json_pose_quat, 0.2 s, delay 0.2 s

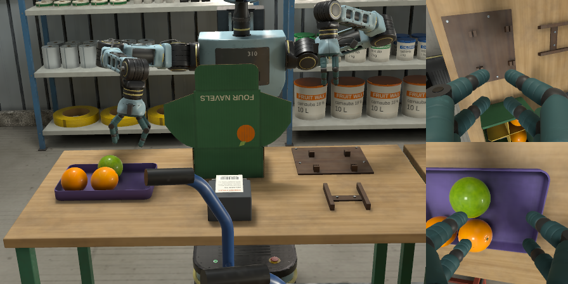R 522 -365 140, 10 -15 -98, 0 99 -16, 65, tips 19 -41 131, 19 40 131, -19 40 131, -19 -40 131. L 375 275 271, 24 4 -97, 96 -15 23, 16, tips 19 16 131, 19 -16 131, -19 -16 131, -19 16 131. Base. Camera 2220 -49 792, -93 -3 -36, -2 100 -3
{"right": {"position": [0.522, -0.365, 0.140], "rotation": [0.048, -0.004, 0.996, -0.078], "gripper": 0.065, "thumb": [0.019, -0.041, 0.131], "index": [0.019, 0.040, 0.131], "middle": [-0.019, 0.040, 0.131], "ring": [-0.019, -0.040, 0.131]}, "left": {"position": [0.375, 0.275, 0.271], "rotation": [0.066, 0.752, 0.648, 0.104], "gripper": 0.016, "thumb": [0.019, 0.016, 0.131], "index": [0.019, -0.016, 0.131], "middle": [-0.019, -0.016, 0.131], "ring": [-0.019, 0.016, 0.131]}, "base": [0.000, 0.000, 0.000]}

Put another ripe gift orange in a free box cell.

{"right": {"position": [0.601, -0.420, 0.118], "rotation": [0.050, -0.004, 0.996, -0.079], "gripper": 0.066, "index": [0.019, 0.041, 0.131]}, "left": {"rotation": [0.066, 0.752, 0.648, 0.103], "ring": [-0.019, 0.017, 0.131]}}
